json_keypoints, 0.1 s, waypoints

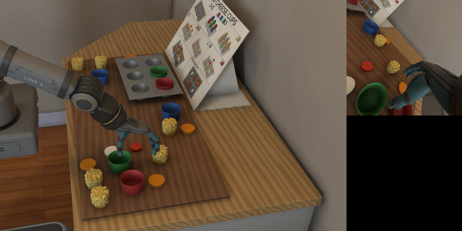R 427 -278 82, 0 0 -100, 100 -4 0, 71, tips 13 -3 104, 18 81 105, 3 81 105. Base. Camera 286 -1123 788, 22 79 -57, 97 -25 3
{"arm": {"points": [426.9, -278.6, 202.1, 381.7, -276.5, 82.0, 472.6, -280.2, 82.2], "thumb": [12.6, -2.5, 104.5], "index": [18.0, 81.3, 105.4], "middle": [3.1, 80.9, 104.8]}, "base": [0.0, 0.0, 0.000]}

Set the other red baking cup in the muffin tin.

{"arm": {"points": [411.0, -314.3, 200.1, 365.9, -311.7, 80.1, 456.1, -316.7, 80.1], "thumb": [12.7, -2.1, 104.5], "index": [17.9, 81.5, 105.4], "middle": [3.2, 81.1, 104.8]}, "base": [0.6, 0.3, 0.000]}
